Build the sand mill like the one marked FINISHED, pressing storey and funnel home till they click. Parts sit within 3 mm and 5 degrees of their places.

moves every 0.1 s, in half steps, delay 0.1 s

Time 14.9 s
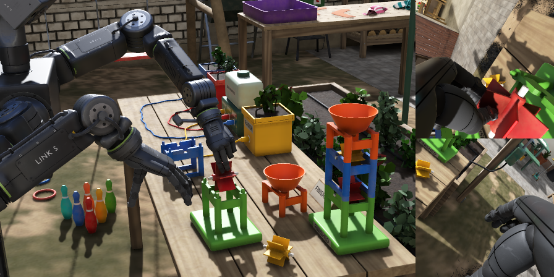C521 R476629501500600500598500518081t513490603i518589604m503590605r489590602l476588586e394617465 L507661605529596506480500598000t513465603i520456605m505457605r491464547l482465542e451585678

hold
hold
hold
L498498501
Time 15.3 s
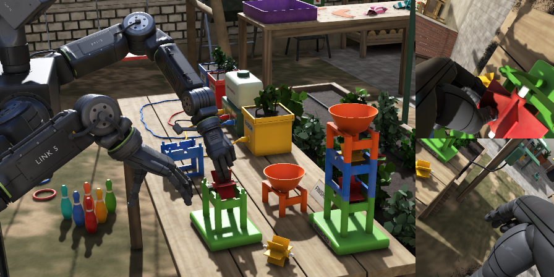C521 R476629501500600500598500518081t513490603i518589604m503590605r489590602l476588586e394617465 L507664605529595506480500598000t513466603i520457605m505457605r491464547l482465542e451586677

hold
L498498501500498500500
L496500501501496497500
L496502501501494497500e502490489
L496506501
L496510501
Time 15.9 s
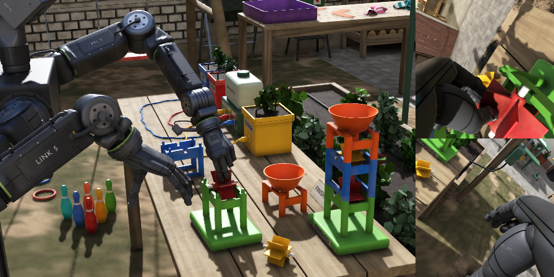C521 R476629501500600500598500518081t513490603i518589604m503590605r489590602l476588586e394617465 L507665605530595507478500598000t513466603i520457605m505457605r491464547l482465542e452584676

L497514502
L498514501e506516501
L497514502e506518501
L497496502e498498501
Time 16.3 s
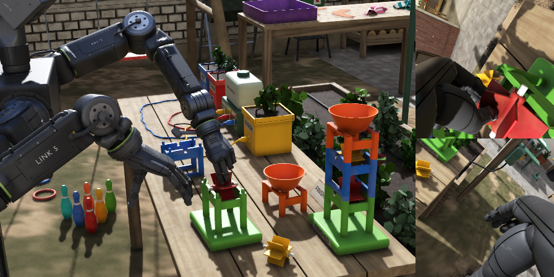C521 R476629501500600500598500518081t513490603i518589604m503590605r489590602l476588586e393617465 L507667605530595507477500597000t513466603i520457605m505457605r491464547l482465542e452586676

hold
hold
L497496502
hold
